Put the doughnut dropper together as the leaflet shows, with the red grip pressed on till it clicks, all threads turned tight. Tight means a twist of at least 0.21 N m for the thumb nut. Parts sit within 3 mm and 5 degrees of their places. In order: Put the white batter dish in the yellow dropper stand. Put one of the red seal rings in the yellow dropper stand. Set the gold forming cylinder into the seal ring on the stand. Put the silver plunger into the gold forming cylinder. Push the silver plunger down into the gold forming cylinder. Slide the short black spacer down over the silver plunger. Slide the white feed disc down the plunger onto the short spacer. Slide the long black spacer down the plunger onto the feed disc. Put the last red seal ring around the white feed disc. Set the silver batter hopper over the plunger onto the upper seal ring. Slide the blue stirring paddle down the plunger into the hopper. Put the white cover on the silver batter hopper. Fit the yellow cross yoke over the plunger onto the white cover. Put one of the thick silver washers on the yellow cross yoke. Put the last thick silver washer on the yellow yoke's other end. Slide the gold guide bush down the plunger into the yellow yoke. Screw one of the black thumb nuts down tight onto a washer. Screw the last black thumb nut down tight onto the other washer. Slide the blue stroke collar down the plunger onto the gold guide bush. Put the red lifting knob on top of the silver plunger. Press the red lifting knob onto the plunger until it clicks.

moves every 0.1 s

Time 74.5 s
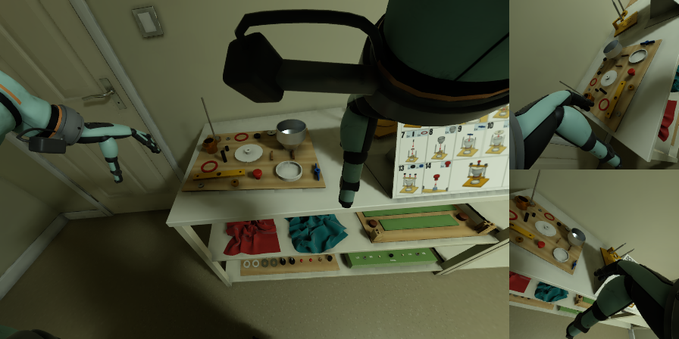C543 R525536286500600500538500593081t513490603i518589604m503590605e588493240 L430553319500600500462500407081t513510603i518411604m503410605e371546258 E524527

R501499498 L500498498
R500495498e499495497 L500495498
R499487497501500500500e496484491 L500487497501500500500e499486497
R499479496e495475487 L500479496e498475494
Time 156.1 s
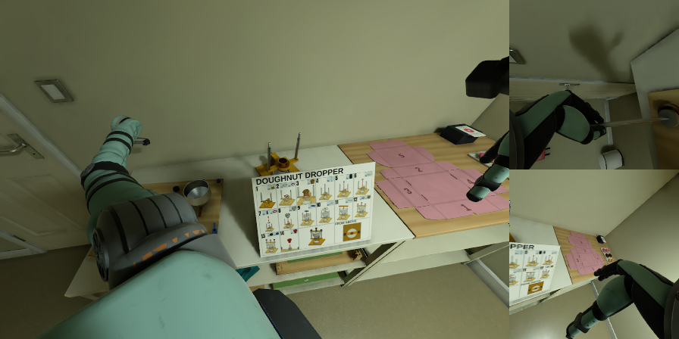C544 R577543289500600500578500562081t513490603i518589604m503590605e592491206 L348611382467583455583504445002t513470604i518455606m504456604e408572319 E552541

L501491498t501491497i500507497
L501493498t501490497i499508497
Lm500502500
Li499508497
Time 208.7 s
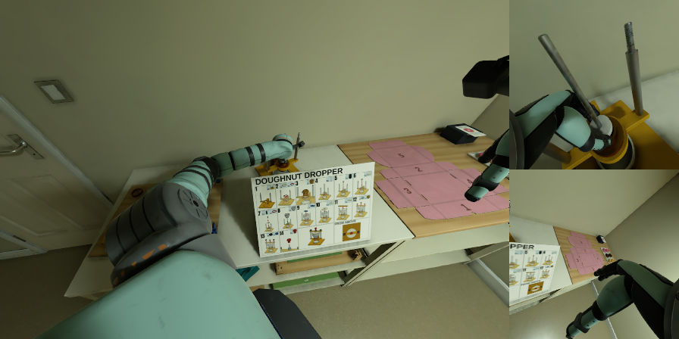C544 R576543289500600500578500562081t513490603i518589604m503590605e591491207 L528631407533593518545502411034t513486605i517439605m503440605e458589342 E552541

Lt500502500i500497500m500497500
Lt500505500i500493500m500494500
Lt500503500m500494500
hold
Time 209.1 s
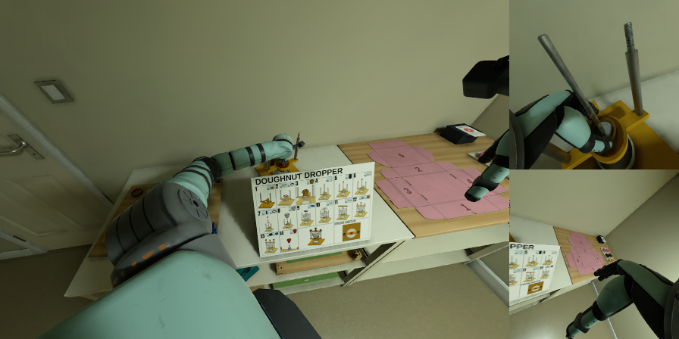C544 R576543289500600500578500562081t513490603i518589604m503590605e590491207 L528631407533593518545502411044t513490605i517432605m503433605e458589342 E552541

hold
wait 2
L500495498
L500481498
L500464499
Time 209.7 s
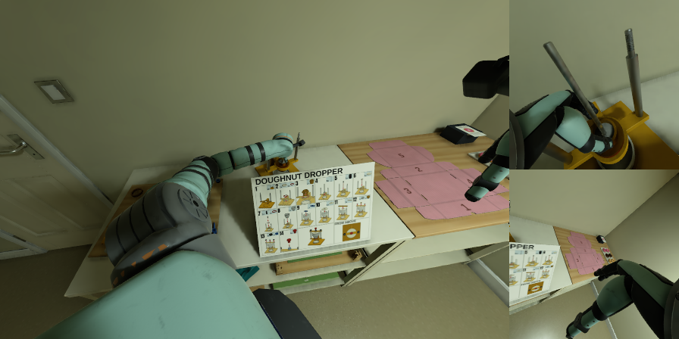C544 R576543289500600500578500562081t513490603i518589604m503590605e590491207 L528628407533593518545501411045t513490605i517432605m503432605e458588343 E552541

L500449499e499481509
L500441498e500477511
L500439498
L499444498
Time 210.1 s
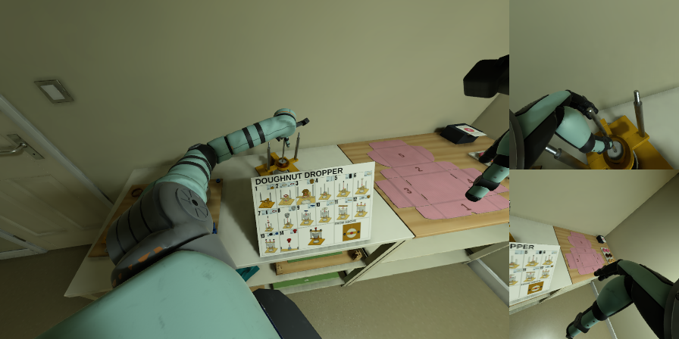C544 R576543289500600500578500562081t513490603i518589604m503590605e590491207 L528604407533593518545502411045t513490605i517432605m503432605e457579347 E552541

L496457496
L491473492500498500500
L478484484499495500500
L464490476498493500500
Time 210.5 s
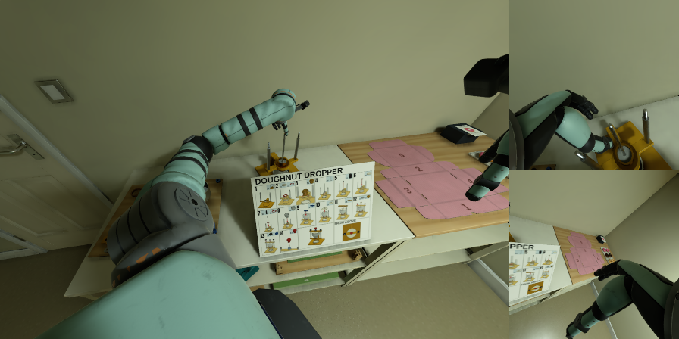C544 R576543289500600500578500562081t513490603i518589604m503590605e590491206 L523591403533593519548501412045t513490605i517432605m503432605e453574348 E552541

L452495474498494502500
L444499476497496505500
L442501479495498507500
L442503481495499508500e453480478
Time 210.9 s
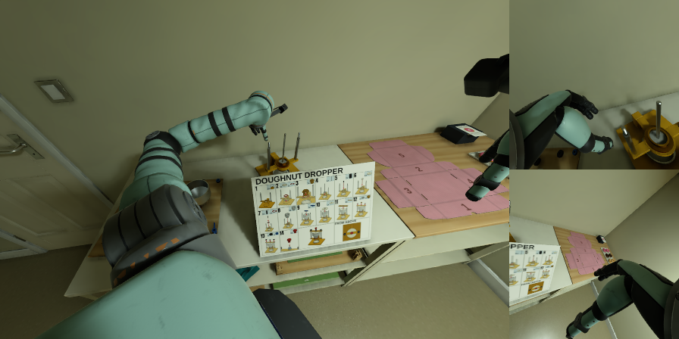C544 R576543289500600500578500562081t513490603i518589604m503590605e591491207 L500591393526595517553501415045t513490605i517432605m503432605e432565342 E552541

L442505482495500508500e456495473
L442506482495500507500e462510470
L442510482496498506500
L442513482497497506500
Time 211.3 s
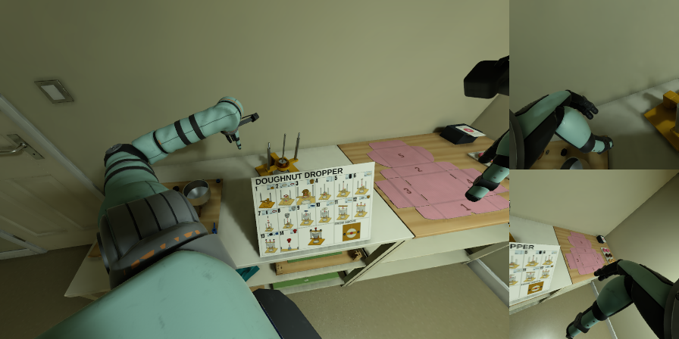C544 R577543289500600500578500562081t513490603i518589604m503590605e591491207 L475594385517598511554500416045t513490605i517432605m503432605e414568328 E552541

L442516481497495505500
L443519481497494503500e476529456
L443521481498494503500
L443523481498493503500
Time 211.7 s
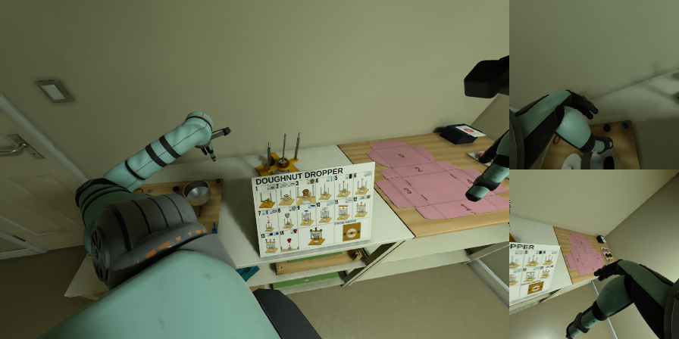C544 R577543289500600500578500562081t513490603i518589604m503590605e591491207 L450603377512599508559499420045t513490605i517432605m503432605e404580308 E552541

L444523481498493503500
L444522481498493503500
L444522481498494503500
L445522482498494502500
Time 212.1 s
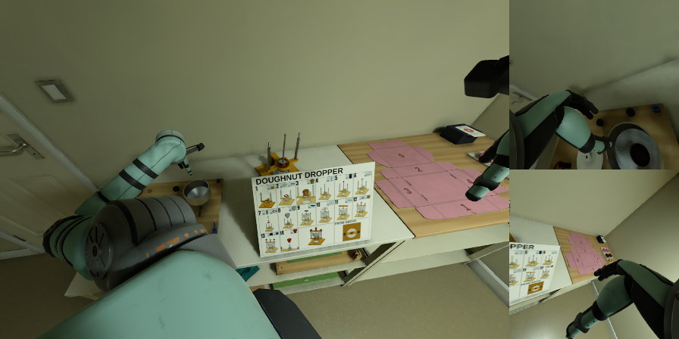C544 R577543289500600500578500562081t513490603i518589604m503590605e591491207 L426613369508599506567499426045t513490605i517432605m503432605e399587287 E552541

L445522482498493502500
L446521481499493503500
L446521481499494503500
L446521482498494502500
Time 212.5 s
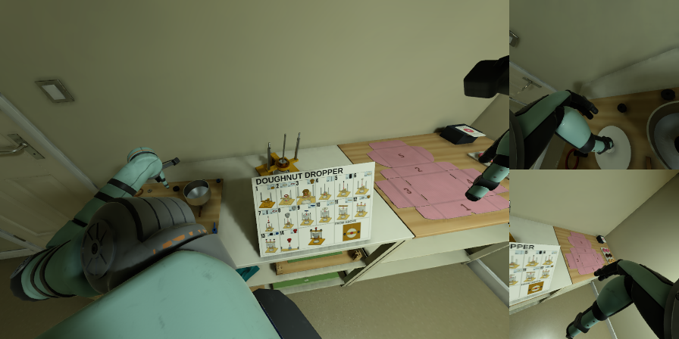C544 R577543289500600500578500562081t513490603i518589604m503590605e591491207 L401623361505600504574499433045t513490605i517432605m503432605e398589271 E552541

L446521482498494502500
L447521482499494503500
L450523480498493503500
L455525478498493503500
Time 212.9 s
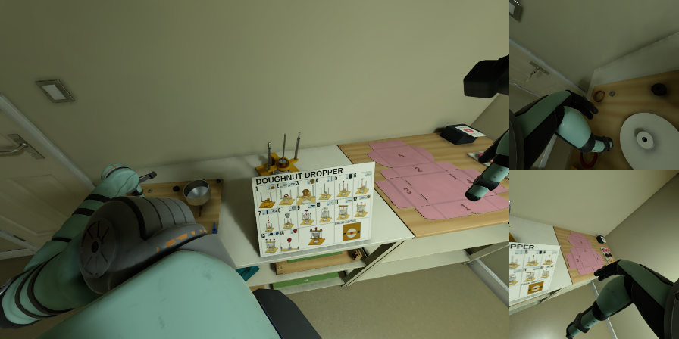C544 R577543289500600500578500562081t513490603i518589604m503590605e591491207 L378634353502600501580499440045t513490605i517432605m503432605e399589263 E552541

L469522479499495502500
L484518482500497501500
L495512487500498501500
L500506493
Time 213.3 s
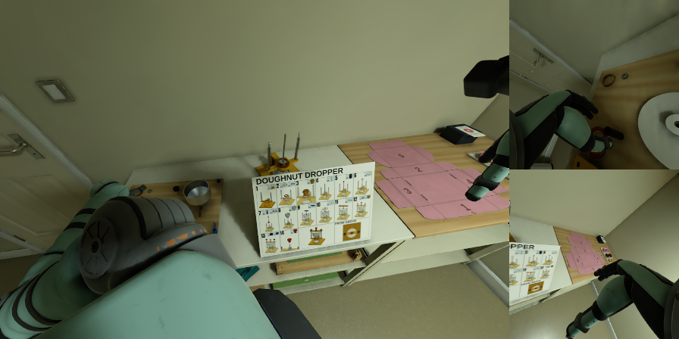C544 R577543289500600500578500562081t513490603i518589604m503590605e591491207 L368643345500600500583500445045t513490605i517432605m503432605e401591259 E552541

L501502497
hold
hold
hold
L501498499
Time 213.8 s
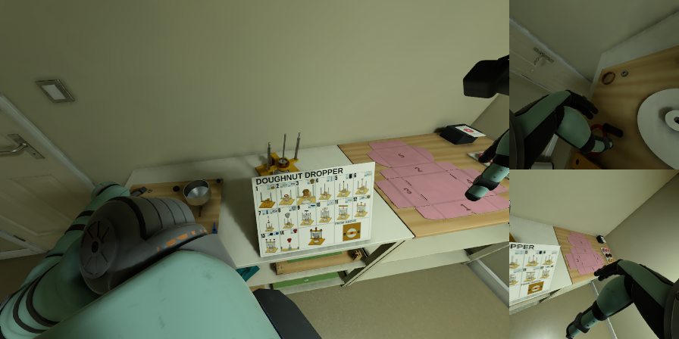C544 R577543289500600500578500562081t513490603i518589604m503590605e591491207 L368644345500600500583500445045t513490605i517432605m503432605e402591258 E552541

hold
hold
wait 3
L501499501
hold
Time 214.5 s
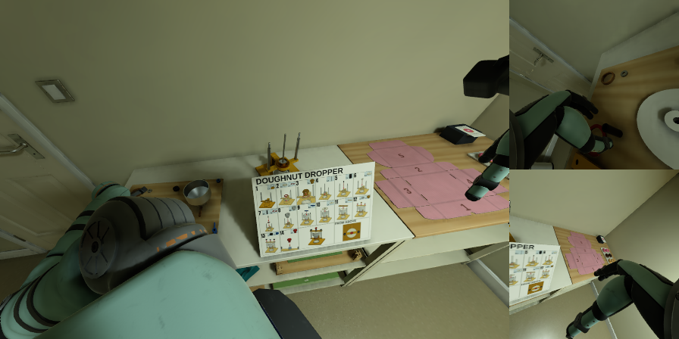C544 R577543289500600500578500562081t513490603i518589604m503590605e591491207 L369644345500600500583500445045t513490605i517432605m503432605e402592258 E552541

L501498500
L501498499
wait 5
L501508499t500494500i500505500m501504501
L501517499
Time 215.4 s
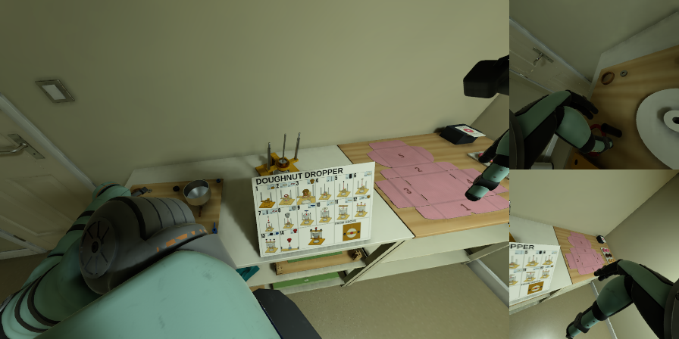C544 R577543289500600500578500562081t513490603i518589604m503590605e591491207 L369645345500600500583500445044t513489605i517432605m503433605e402592259 E552541

R501499499 L501518500t500494500i500505500m500505500
L501514500t500495500i500505500m500505500
L501509499t500498500i500502500m500501500
L500505499t500494499i500504499m500502499
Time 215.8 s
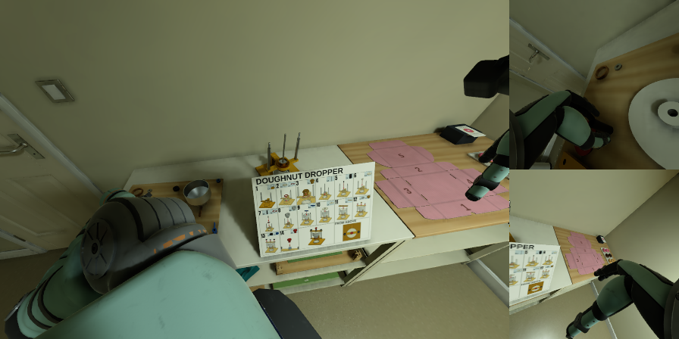C544 R577543289500600500578500562081t513490603i518589604m503590605e591491207 L369652345500600500583500445031t513482605i517439605m503438605e404596260 E552541

Lt500499500i500501500m500501500
Lt500496499i500503499m500503499
Lt500501500i500500501m500501500
Lt500498500i500501500
Lm500502501
Lt500497500i500505500m500504500
Lt500496500m500505500
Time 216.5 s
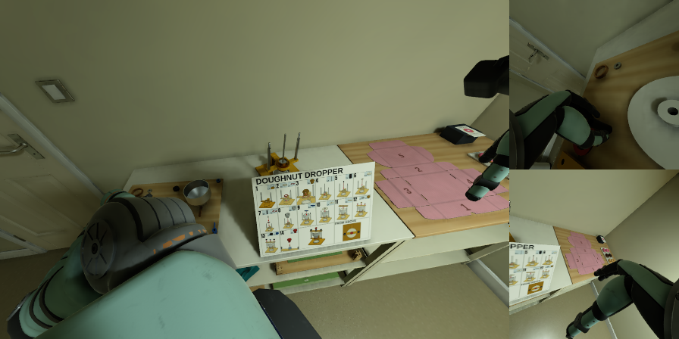C544 R577543289500600500578500562081t513490603i518589604m503590605e591491207 L369653345500600500583500445024t513478604i517442605m503441605e404596260 E552541

Li500504500m500505500
Lt500497500i500505500m500505500
Lt500497500i500505500m500505500
Lt499497500i500505500m500505500
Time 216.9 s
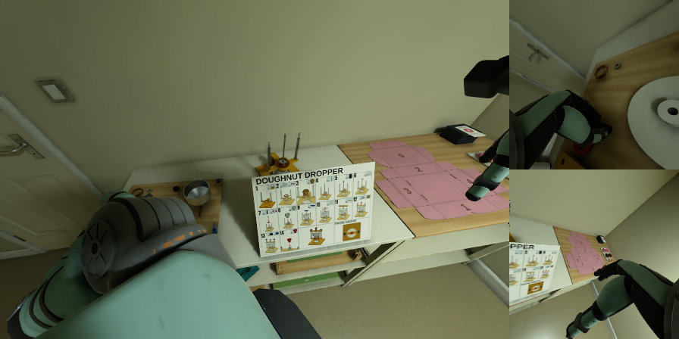C544 R577543289500600500578500562081t513490603i518589604m503590605e591491207 L369653345500600500583500445014t513474604i517448605m503448605e404596260 E552541

Lt499497500i500505500m500505500
Lt499500500i500501500m500501500
Lt501497499i500503499
Lt501493498i500504498m500500499
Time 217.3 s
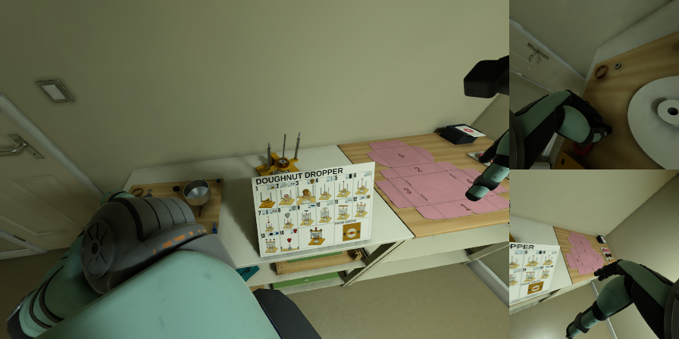C544 R577543289500600500578500562081t513490603i518589604m503590605e591491207 L369653345500600500583500445011t512474604i517450606m503450605e404596260 E552541

Lm500501499
Lt501493498i500505498m500502499
Lt501495499i500504499
hold
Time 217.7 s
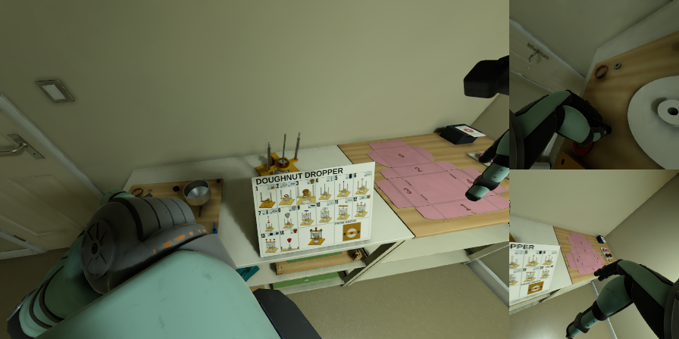C544 R577543289500600500578500562081t513490603i518589604m503590605e591491207 L369653345500600500583500445009t513472604i518451605m503451605e404596260 E552541

L502497499
L508488498500503500500m500501500
L516477498500506500500
L527472503500507500500
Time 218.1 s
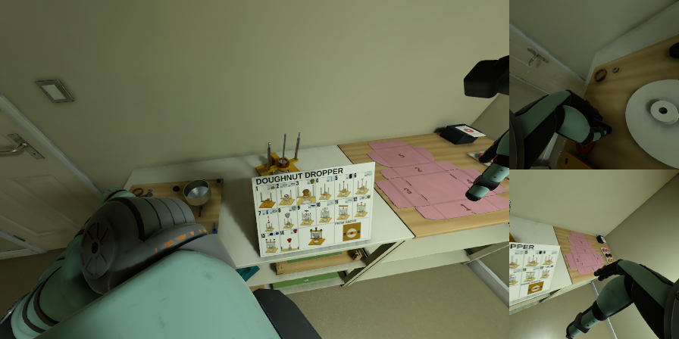C544 R577543289500600500578500562081t513490603i518589604m503590605e591491207 L372648345500600500581500441009t513472604i518451605m503451605e404594257 E552541

L537471509500507500500t501494498i499505498m500502499
L542473515500506500500t502493498
L544475518500506499500i499506498
L544476519500506499500e496499520
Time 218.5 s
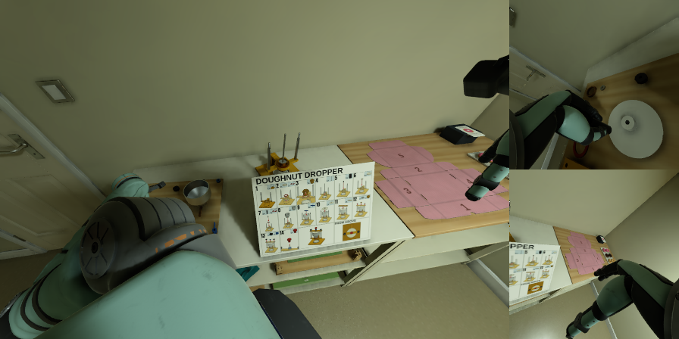C544 R577543290500600500578500562081t513490603i518589604m503590605e591491207 L390637351500600500575500433008t513472604i517451605m503451605e402593260 E552541

L544477518500505500500t501493498
L544476518500505500500
L543476518500505499500
L544476518500505499500
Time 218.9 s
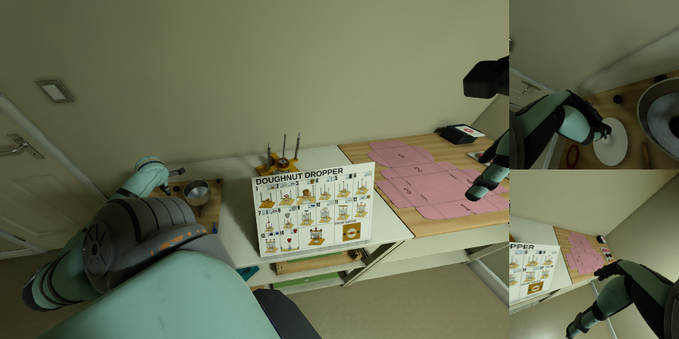C544 R577543289500600500578500562081t513490603i518589604m503590605e591491207 L409627359500600500569500428008t514472604i517451605m503451605e402594272 E552541

L544476518500506500500
L544476518500506500500
L544477517500505500500e505495543
L543477517500505500500
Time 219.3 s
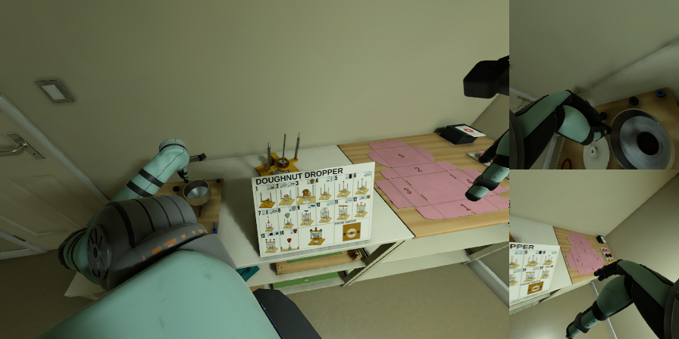C544 R577543289500600500578500562081t513490603i518589604m503590605e591491207 L428617368499600501563501422008t514472604i517451605m503451605e403594289 E552541

L543477517500505499500
L544477517500505499500
L545479517500505499500
L546481517500504500500
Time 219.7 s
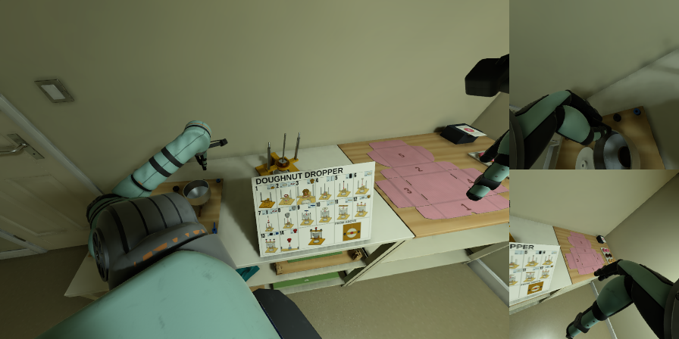C544 R577543289500600500578500562081t513490603i518589604m503590605e591491207 L448608376500600500557500418008t514472604i517451605m503451605e408587309 E552541

L547482516500503500500
L547484516500503499500e524477541
L548485515500503499500
L549485515500503499500e527465537
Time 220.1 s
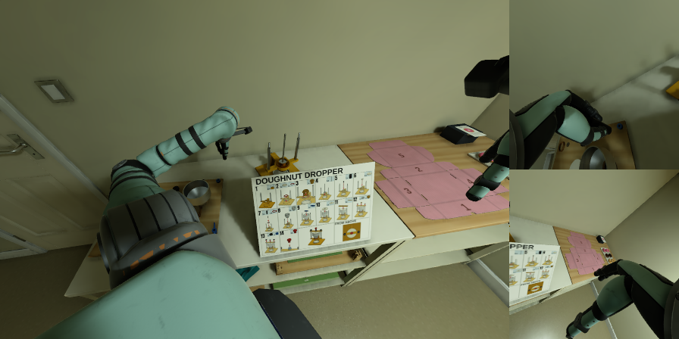C544 R577543289500600500578500562081t513490603i518589604m503590605e591491207 L469602384499600500553501415008t514472604i517451605m503451605e418575329 E552541

L548486515e532468534
L547485515500502498500t500493498e538483529
L548485515500503498500e542496525
L549486515500503499500e543498522
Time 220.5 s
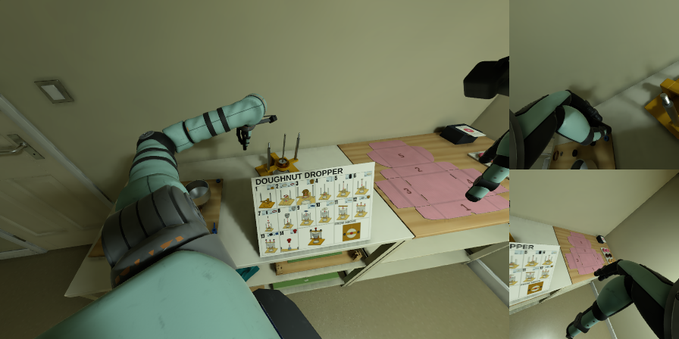C544 R577543289500600500578500562081t513490603i518589604m503590605e591491207 L489596392499600500551500414008t513472604i517451605m503451605e434565343 E552541

L549487515500503499500e545499519
L549486515500503499500
L549486514501503499500e550501513
L547487513501503499500e549500509
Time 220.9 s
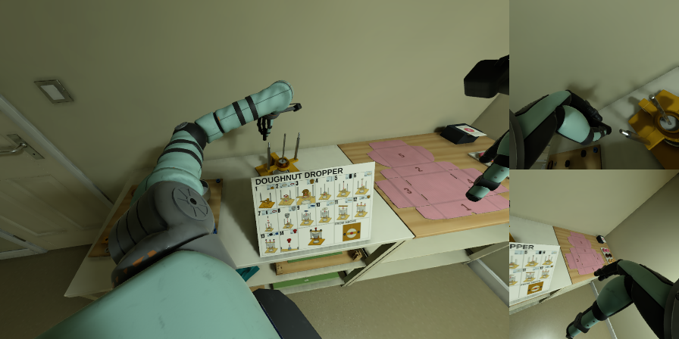C544 R576543289500600500578500562081t513490603i518589604m503590605e591491206 L510590400499600500548500412008t513472604i517451605m503451605e455564350 E552541

L542488511501504499500
L532491508
L522494504
L514495502
